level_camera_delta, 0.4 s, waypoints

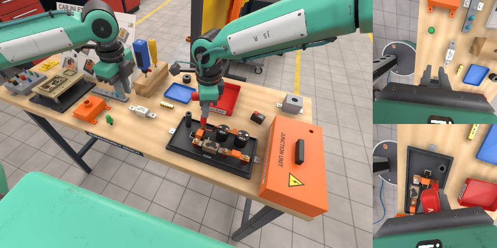R 59 421 404, 1 100 -1, -1 1 100, 21. L -195 376 441, 0 100 0, 38 0 92, 18. Base. Camera 545, 0 77 64, 100 0 0

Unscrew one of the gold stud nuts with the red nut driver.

R500504500500500500479 L500500500500500500500 B500500500
